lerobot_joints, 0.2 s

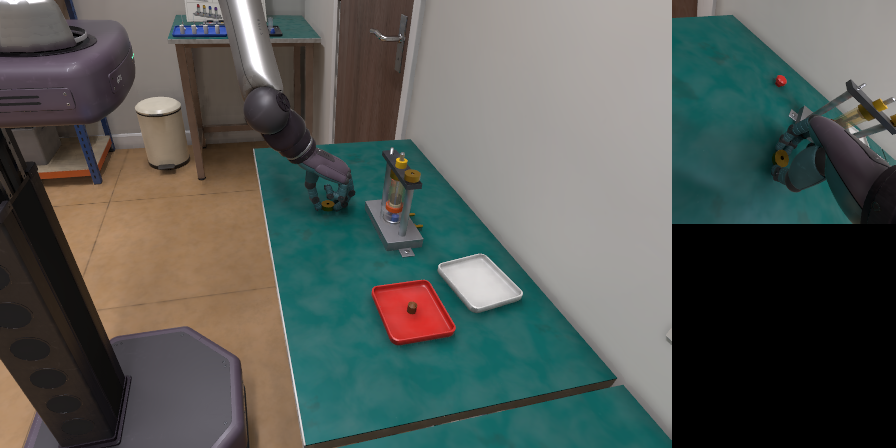R joints -42 83 -41 117 -18 -49 63, 476 15 15, 0 0 -100, 100 0 0, 21, tips 15 28 124, 24 64 125, 6 64 126, -10 40 66, -21 39 59. Torso joints 819. Base. Camera 306 -677 485, 21 78 -59, 97 -23 5
{"j1.pos": -42.4, "j2.pos": 82.9, "j3.pos": -40.5, "j4.pos": 116.5, "j5.pos": -18.5, "j6.pos": -48.9, "j7.pos": 63.1, "grip.pos": 21, "thumb_x.pos": 15.1, "thumb_y.pos": 28.0, "thumb_z.pos": 124.3, "index_x.pos": 23.7, "index_y.pos": 63.5, "index_z.pos": 125.3, "middle_x.pos": 6.4, "middle_y.pos": 63.7, "middle_z.pos": 125.5, "ring_x.pos": -9.6, "ring_y.pos": 40.1, "ring_z.pos": 65.7, "little_x.pos": -21.1, "little_y.pos": 38.8, "little_z.pos": 59.2, "t1.pos": 819.3, "forward.pos": 0.0, "left.pos": 0.0, "turn_left.pos": 0.0}

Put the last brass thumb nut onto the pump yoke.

{"j1.pos": -42.4, "j2.pos": 81.6, "j3.pos": -41.0, "j4.pos": 117.3, "j5.pos": -19.5, "j6.pos": -48.6, "j7.pos": 63.2, "grip.pos": 5, "thumb_x.pos": 16.2, "thumb_y.pos": 40.5, "thumb_z.pos": 120.5, "index_x.pos": 22.7, "index_y.pos": 59.3, "index_z.pos": 123.7, "middle_x.pos": 6.4, "middle_y.pos": 57.4, "middle_z.pos": 123.1, "ring_x.pos": -9.6, "ring_y.pos": 40.1, "ring_z.pos": 63.2, "little_x.pos": -20.5, "little_y.pos": 38.8, "little_z.pos": 56.7, "t1.pos": 819.3, "forward.pos": 0.0, "left.pos": 0.0, "turn_left.pos": 0.0}
